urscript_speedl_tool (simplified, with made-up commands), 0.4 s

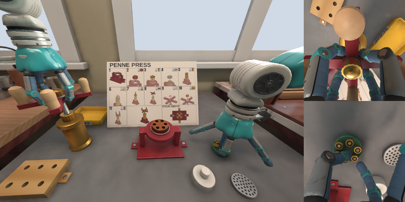R 216 271 207, 1 100 0, -57 1 -82, 16, tips 0 -15 123, 96 0 109, 0 14 123, -95 0 110. L -257 127 254, 1 100 0, -97 1 22, 29, tips 0 19 122, 23 0 122, 0 -23 122, -19 0 121. Base. Head 0 28. Camera 308, 0 47 88, 100 0 0

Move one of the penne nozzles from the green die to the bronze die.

right: speedl(in_tool([0.000, 0.000, 0.011, 0.00, 0.00, 0.00]), a=5)
right: rq_move(234)
right: set_thumb([0.000, 0.011, -0.001])
right: set_index([0.000, 0.000, 0.000])
right: set_middle([0.000, -0.011, 0.000])
right: set_ring([0.000, 0.000, 0.000])
left: speedl(in_tool([0.000, 0.000, 0.000, 0.00, 0.00, 0.00]), a=5)
left: rq_move(227)
left: set_thumb([0.000, 0.000, 0.000])
left: set_index([0.000, 0.000, 0.000])
left: set_middle([0.000, 0.000, 0.000])
left: set_ring([0.000, 0.000, 0.000])
set_base([0.000, 0.000, 0.000])
set_head([0.00, 0.00])
